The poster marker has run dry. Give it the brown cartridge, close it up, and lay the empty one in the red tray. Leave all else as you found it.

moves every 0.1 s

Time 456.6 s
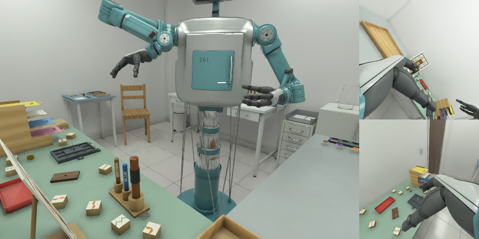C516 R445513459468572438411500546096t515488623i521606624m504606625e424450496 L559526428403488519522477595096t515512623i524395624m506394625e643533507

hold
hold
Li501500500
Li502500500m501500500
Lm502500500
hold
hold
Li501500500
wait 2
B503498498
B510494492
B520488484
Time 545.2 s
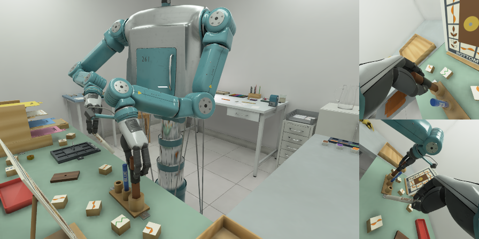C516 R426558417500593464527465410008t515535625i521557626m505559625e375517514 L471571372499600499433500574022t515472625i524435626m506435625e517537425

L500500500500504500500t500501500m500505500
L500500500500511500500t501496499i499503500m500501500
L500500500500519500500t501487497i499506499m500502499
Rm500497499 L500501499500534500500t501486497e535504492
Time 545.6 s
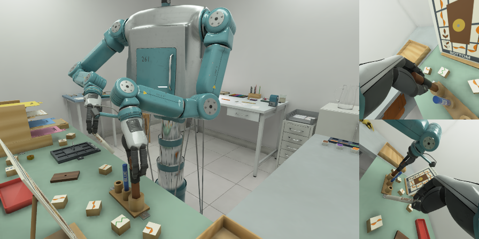C516 R426558417500593464527465410008t515535625i521557626m505559625e375517514 L471571372499600500450500587020t515471624i524435626m506437625e522538425

L499501499500547500500t501487497i499506498m500504498
L500500500500553500500t501486496i499508497m500505497
L500500500500554500500t501484495i499509497m500506497e556490480
L500501500500554500500t501483494
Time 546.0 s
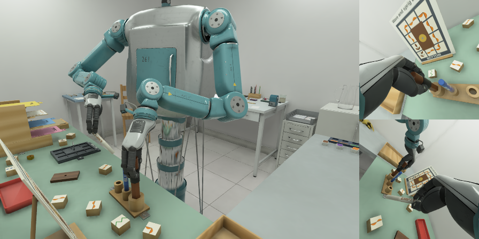C516 R426558417500593464527465410008t515535625i521557626m505559625e375517514 L471571372500600499525500597019t515470624i524436625m506437625e544537419

L499500500500555500500t501482494i498510497m500507497
L499500500500555500500i498510497
L500500500501554500500
L500500500501553500500
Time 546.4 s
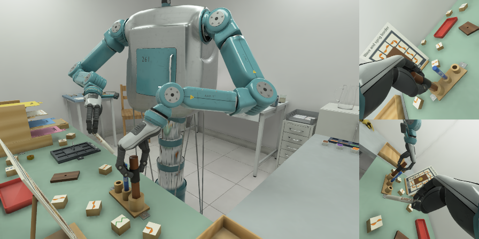C516 R426558417500593464527465410008t515535625i521557626m505559625e375517514 L471571372501600499586499550019t515470624i524435625m507437625e560526406

L500500500501552501500
L500500500501551501500e498464465
L500501500501550500500e486467467
L500500499500550500500
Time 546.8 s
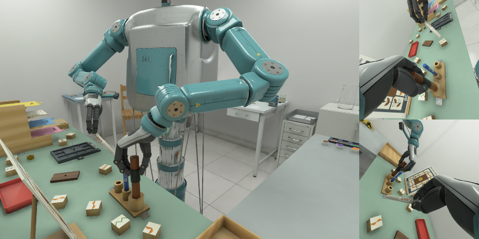C516 R426558417500593464527465410008t515535625i521557626m505559625e375517514 L471571372501600499598499479019t516470624i524436625m507437624e560512392

L500500500500553500500
L500500501500555500500
L499500501500555500500
L499500501500554500500
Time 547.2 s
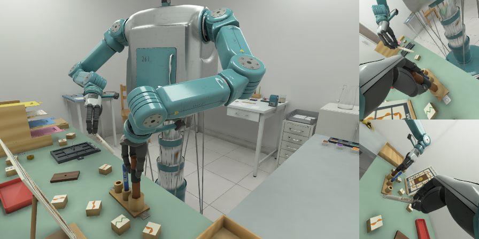C516 R426558417500593464527466410008t515535625i521557626m505559625e375517514 L471571372499600500554500416019t515470624i524436625m507437624e542509387

L500500501500554500500
L500500500500555499500
L500500500499554499500
L500500500499546499500
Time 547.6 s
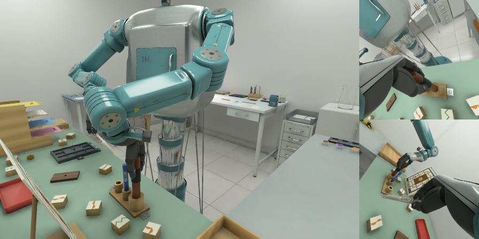C516 R426558417500593464527466410008t515535625i521557626m505559625e375517514 L471571373499600500479500402019t516470624i524436625m507437624e519504386

L500500500499534500500
L500500500499519500500t500486496i499508497m499505498
Lt499488497i499507498m499504499
hold
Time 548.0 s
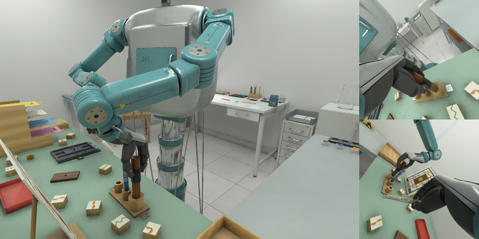C516 R426558417500593464527465410008t515535625i521557626m505559625e375516514 L471571373500600500456500410019t515470624i524435625m506437625e513503388

L500500500500500500500
hold
hold
R495502498500502499500 Lt500492498i499505499m500503499
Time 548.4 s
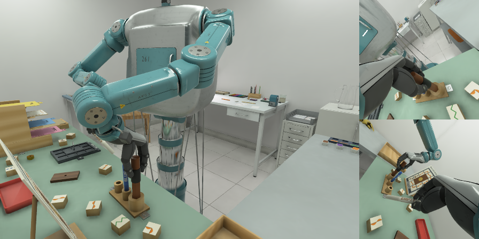C516 R425558417500593464527465410008t515535625i521557626m505559625e375516514 L471571373500600500456500410019t514470624i524435625m506437625e513503388

R489504496500505497500t501511497m500497498 L500501500500498500500t500498500i500501500m500501500
R481507493500508494500 L500501500500497500500t500501500i500499500m500499500
R475510491500511492500 L500500500500494500500t500501500i500499500m500498500
R470512489500513491500 L500500500500485500500t500502500i500498500m500498500e510500496
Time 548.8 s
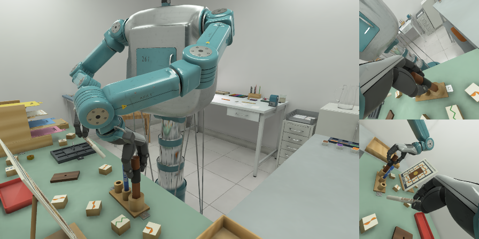C516 R417561414504593464511464408008t515535625i521557625m504559625e375517516 L471571373499600500463500407023t514472624i524434626m506435625e513503387

R468512487500514490500 L501500500500475500500t500502500i500497500m500497500
R468512487499515490500e503504502 L501500500500463500500t500504500i500496500m500496500
R468512488499515490500e504505500 L500501500500452500500i500497500
R468512488500514490500 L500500499501447501500i500499500
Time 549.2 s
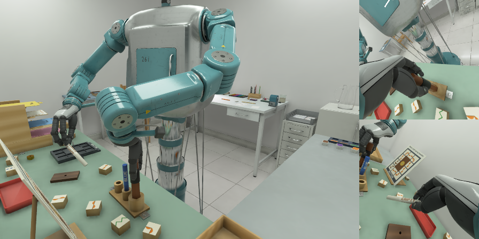C516 R403567409510592462486463408008t515535625i521557625m504559625e376519517 L471571373500600499521499402030t514476624i524430626m506431625e526506385

R469512487500514490500 L500500499501447501500t501501500
R468512488500515490500 L500500500500447501500e555508507
R468512488499515490500 L500500500500446501500
R469512488499514491500 L500500500500447501500m501499500
